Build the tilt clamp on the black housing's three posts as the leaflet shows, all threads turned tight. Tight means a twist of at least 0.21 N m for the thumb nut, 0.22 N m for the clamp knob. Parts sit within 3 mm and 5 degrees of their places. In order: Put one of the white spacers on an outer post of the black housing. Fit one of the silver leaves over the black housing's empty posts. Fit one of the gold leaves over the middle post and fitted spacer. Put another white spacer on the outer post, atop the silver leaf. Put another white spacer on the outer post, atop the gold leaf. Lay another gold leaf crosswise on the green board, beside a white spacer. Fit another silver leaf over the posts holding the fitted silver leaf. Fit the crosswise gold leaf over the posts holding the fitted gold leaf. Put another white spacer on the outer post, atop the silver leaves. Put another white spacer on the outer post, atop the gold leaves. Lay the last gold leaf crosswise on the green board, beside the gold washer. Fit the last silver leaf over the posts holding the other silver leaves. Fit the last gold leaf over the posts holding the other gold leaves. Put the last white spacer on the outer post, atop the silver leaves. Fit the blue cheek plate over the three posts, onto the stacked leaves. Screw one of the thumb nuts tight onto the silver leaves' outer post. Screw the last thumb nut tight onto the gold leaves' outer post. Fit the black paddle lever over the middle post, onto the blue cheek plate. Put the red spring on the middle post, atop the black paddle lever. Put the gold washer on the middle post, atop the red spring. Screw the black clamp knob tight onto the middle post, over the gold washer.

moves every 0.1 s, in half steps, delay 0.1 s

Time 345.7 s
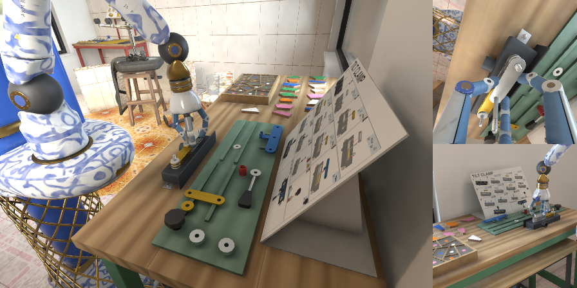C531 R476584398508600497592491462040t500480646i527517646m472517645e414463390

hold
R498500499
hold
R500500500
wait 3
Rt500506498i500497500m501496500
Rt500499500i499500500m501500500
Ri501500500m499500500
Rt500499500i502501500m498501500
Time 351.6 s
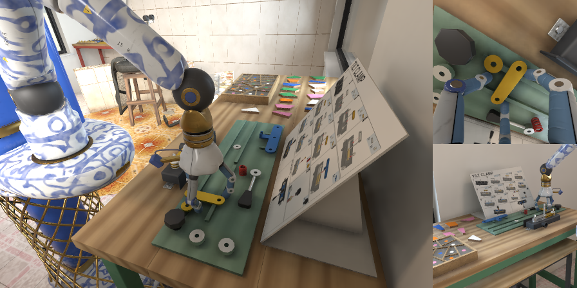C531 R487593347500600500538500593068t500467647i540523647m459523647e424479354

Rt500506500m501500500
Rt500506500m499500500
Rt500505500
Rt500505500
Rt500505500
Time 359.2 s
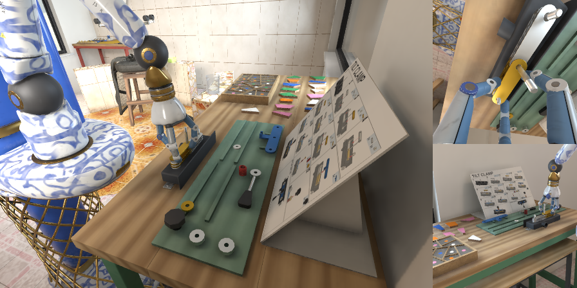C531 R469583382511599496590488458049t500484647i535520646m463521646e406461385

R499502502
hold
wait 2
Rt499505498i500497500m503496500
Rt500499500i500499500m501500500
Ri501500500m499500500
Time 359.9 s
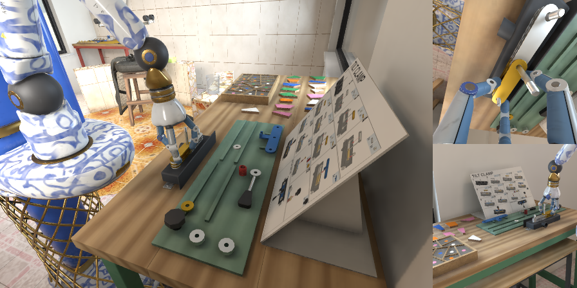C531 R469583382511599496590488458050t500484647i535520646m463522646e407461384

Rt500498500i502500500m499500500
Rt500498500i503501500m498500500
Rt500497500i504501500m497501500
Rt500488500i509504500m492504500
Rt500478500i513506500m487507500
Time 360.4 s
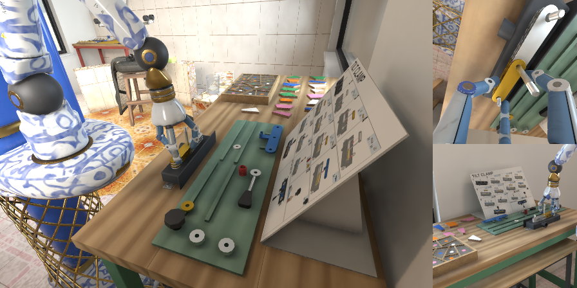C531 R468583382511599496590488458056t500480647i537522646m460523647e406461384

Rt500475499i512507500m488507500
Ri506504500m494504500
Ri501501500m499500500
Rt500497500i498499500m502499500
Ri496498500m504498500
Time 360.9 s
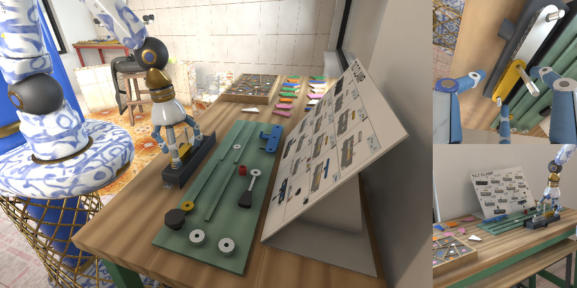C531 R468583382511599496590488458090t500454646i548528647m450529647e406461384

Ri496497500m504498500
Ri495497500m505497500
Ri496497500m504497500
Ri496498500m504497500
Rm504498500
Ri498499500m504498500
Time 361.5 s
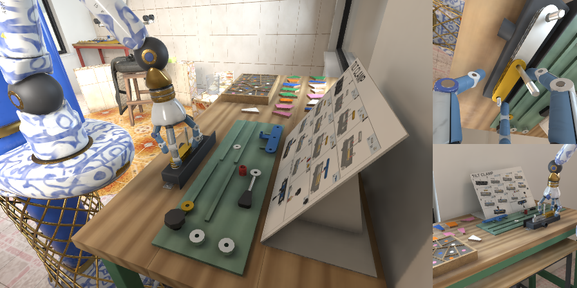C531 R468583382511599496590488458081t500453647i542524647m456525647e406461384

hold
R500494500
R500486500
R498478499
R498476499
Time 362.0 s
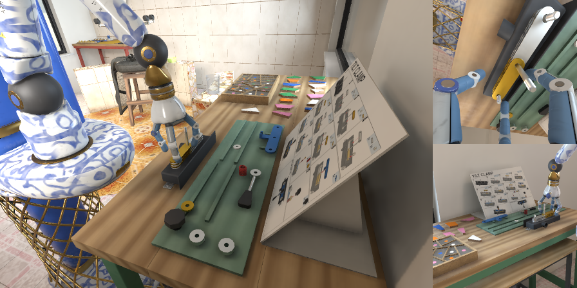C531 R468581382511599496590488458078t500453647i541524647m459524647e405460385

R500482500
hold
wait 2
Rt500498500i501501500m499501500
Rt500490502i508505502m492505502
Rt500478502i519511502m481511502
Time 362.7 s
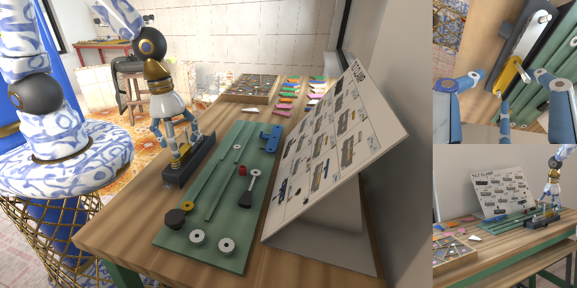C531 R468578382511599496590488458079t500452647i541524647m459524647e403460386

Rt500473501i523513501m477513501
Rt500477499i523513498m477513498
hold
Rt500491498
hold
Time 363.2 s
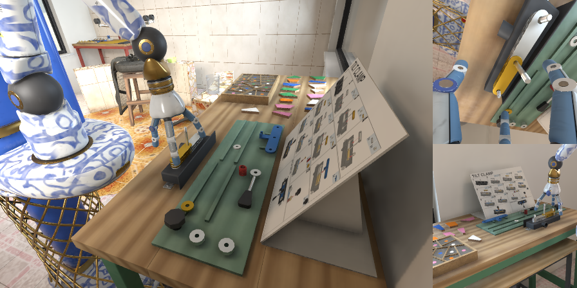C531 R468578382511599496590488458142t500421648i570540647m430540647e403460386

hold
Rt500500499
R500492500t500508500i495497500m505497500
R501476498t500513500i490494500m510494500
R503452499t500512500i490494500m510494500
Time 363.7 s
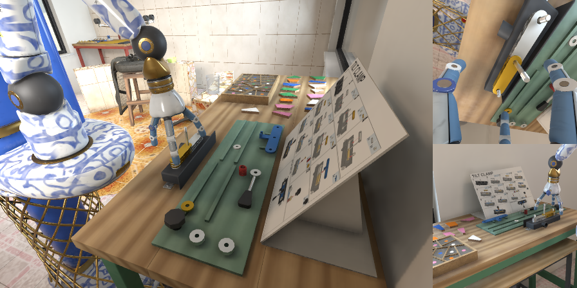C531 R468576382511599496590488459136t500424647i566538647m434538647e401459386

R506424500t500509500i491495499m509495499
R521422501498494499500t500506500i491495500m509495500
R549442501499488497500t500505500i490494500m509495500
R581470500499484497500t500505500i490494500m510494500
R600504501498480495500t500506500i490494500m509495500
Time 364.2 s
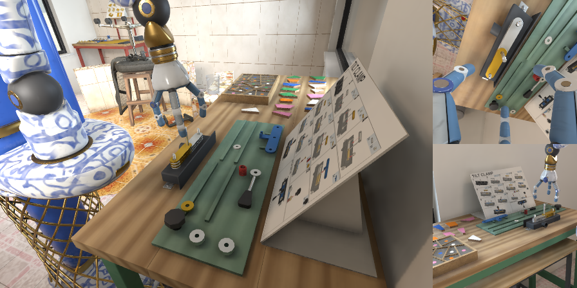C531 R476561382513599496592486464109t500435647i553530647m447531647e396458389

R612524503498476493500t500507500i490494500m510494500
R616532504498474493500t500508500i490494500m510494500
R613538512497472490500t500508500i491495498m510494498e591546467
R607542522498466489500t500509500i496498500m504498500
R591550542500460487500t500509500i497498498m504498498
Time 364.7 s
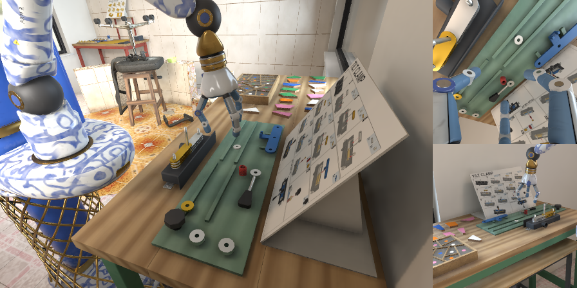C531 R509569385519598498598481491078t500448647i538522646m462522646e424470379

R568558563501454485500t500509500
R545560570501456485500t500502499i495497498m505497498
R526554556500466487500t500510498i486492495m514492495
R512544536501480492500t500503498i500500499m500500499
R503526516501492496500t500509499i494497498m506496498
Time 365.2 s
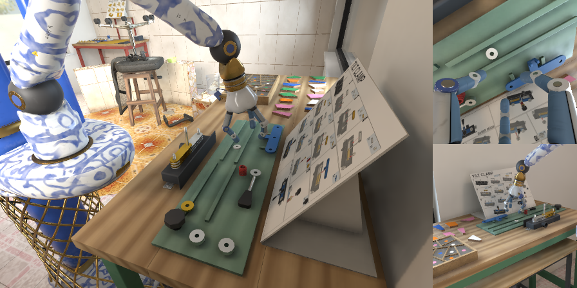C531 R520582399527596506594472521058t500458646i530517643m470518643e435478378

R499512504t500499499i507504502m493504502
hold
hold
hold
hold
hold
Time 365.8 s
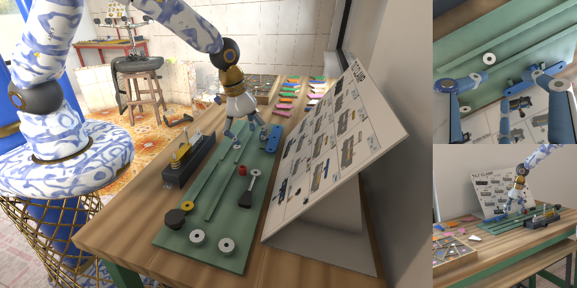C531 R520585400528596507593471523066t500458644i536520644m464521644e437479378

R500502500
R498506499
R497510501
R497510501
R496510500
R496510500
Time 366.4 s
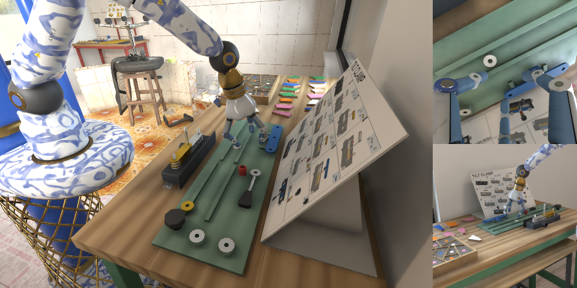C531 R520587400528596507593471523066t500458644i536520644m464521644e438480378

R498510499500498500500
R498512499
R498512499
R499510502
R500508500
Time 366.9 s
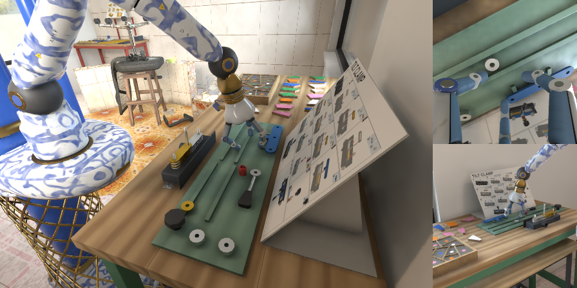C531 R519590400528596507593471523066t500458644i536520644m464521644e438481378

R498508499
R498508499
R500498500
Rt500498501
hold
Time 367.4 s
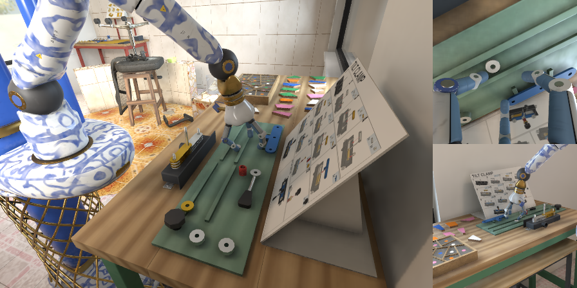C531 R519591400528596507593471523066t500458644i536520644m464521644e439481378

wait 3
R500500500
R502502505t500499500
R506502513
R509502521
R511502528
R512502530
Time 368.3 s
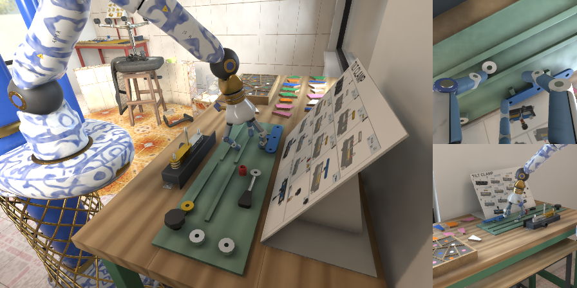C531 R520591402528596507593471524067t500458644i536520644m464521644e440482380

R514502531
R514502531
R512502530
R512500530501502498500
R512502530t500501500
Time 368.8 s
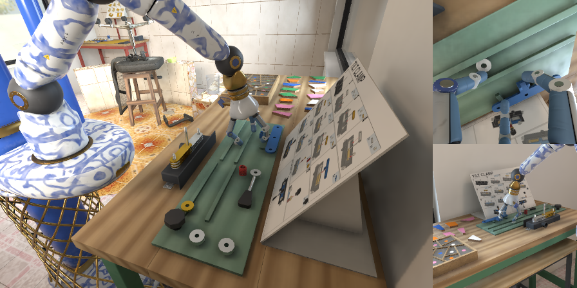C531 R524591411528596507593472524067t500458644i536520644m464521644e443484385

R512502530
R512502530
R512500530
R512500530
R513500528
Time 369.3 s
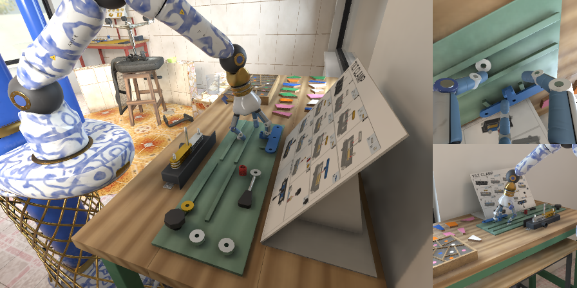C531 R526591418528596507593471523066t500459644i536520644m464521644e445486389

R513502528
R513502528t500499500
R512502530
R513502528
R512502530
